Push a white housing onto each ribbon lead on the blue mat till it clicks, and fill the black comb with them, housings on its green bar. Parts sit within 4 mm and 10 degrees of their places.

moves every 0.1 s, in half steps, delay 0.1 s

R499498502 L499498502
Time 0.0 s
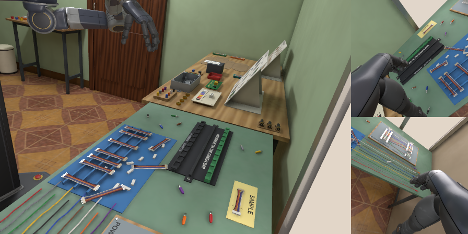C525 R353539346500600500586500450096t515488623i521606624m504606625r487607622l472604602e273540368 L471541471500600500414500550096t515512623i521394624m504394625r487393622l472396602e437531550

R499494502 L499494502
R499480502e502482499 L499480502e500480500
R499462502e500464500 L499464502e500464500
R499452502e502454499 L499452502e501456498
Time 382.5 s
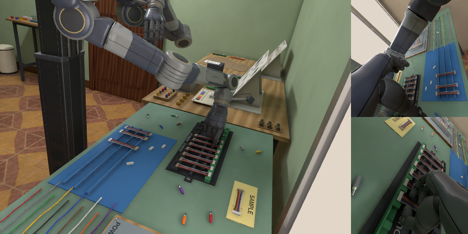C525 R554619454499600499469498405009t517530606i518564607m506544566r490542558l479540553e504549435 L480542485501597474495526596096t515512623i521394624m504394625r487393622l472396602e514543577

R498496499m500500506r500499503l500499503
Rm500500505r500498503l500500502
R498490499m500499504r500498504l500500502
R497474498m500500502
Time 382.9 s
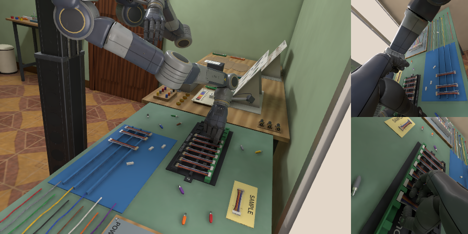C525 R554619454499600499469498405010t518530606i518564608m506544572r490540563l478539557e504549435 L480542485501597474495526596096t515512623i521394624m504394625r487393622l472396602e514543577

R497462498r500500502l501500502e507480488
R498460499m500500501r500501501e507478490
R498460499r500501501e506482492
R497460500l500500501e504482491
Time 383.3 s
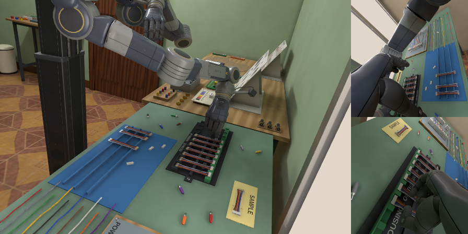C525 R554610454499600498469498405009t518530606i518564608m506543574r490540565l479539559e505545431 L480542485501597474495526596096t515512623i521394624m504394625r487393622l472396602e514543577

R498468499
R497484498
hold
hold
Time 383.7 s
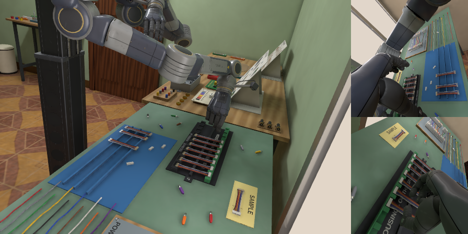C525 R554606453499600499469498405009t518530606i518564608m506543574r490540566l479539560e506543430 L480542485501597474495526596096t515512623i521394624m504394625r487393622l472396602e514543577

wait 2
R498498499
L501500498 B498499501
L510500497 B495499503
R496498499 L512498497500502500500 B492498504
L515498496 B490497505
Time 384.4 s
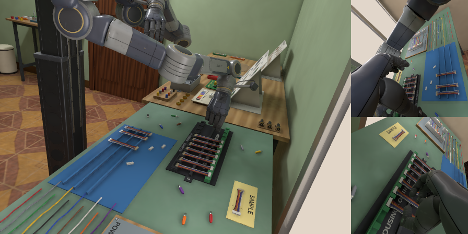C525 R553606454499600499470498405009t518530606i518564608m506543574r490540566l479539560e505543430 L480542485501597474494526596096t515512623i521394624m504394625r487393622l472396602e512544577

L518498496500502500500 B488497505
L525498494500502500500 B487497506
L526500495501504498500 B486496507
L526500495 B486496507
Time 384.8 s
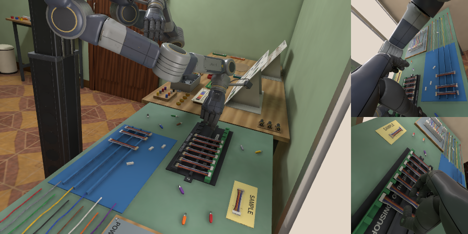C525 R548606456499600499471498404009t518530606i518564608m506543574r490540566l479539560e501543431 L480542485501597474495526596096t515512623i521394624m504394625r487393622l472396602e504548578

L525498494500502500500 B486496507
L522498495500502500500 B487497506
L521500496498502499500 B489497506
L518500497498502499500 B491497505
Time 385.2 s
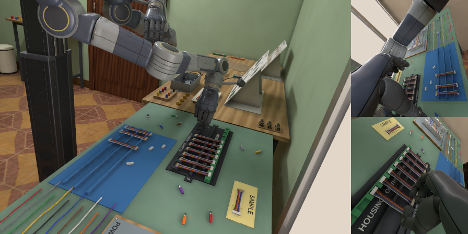C525 R543606458499600499473498404009t518529606i518564608m506543574r490540566l479539560e496543432 L480542485501597474495526597096t515512623i521394624m504394625r487393622l472396602e495550579

L515498497500502500500 B492498504
L508498496 B494499502
L501500498
hold
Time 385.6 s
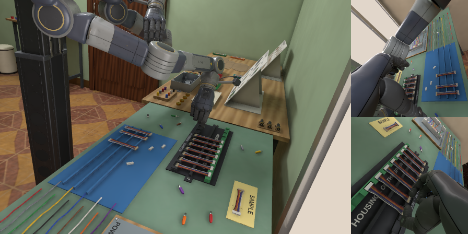C525 R539606459499600499474498403009t518530606i518564608m506543574r490540566l479539560e492543433 L479542485501597474495526596096t515512623i521394624m504394625r487393622l472396602e489552579

hold
hold
hold
hold
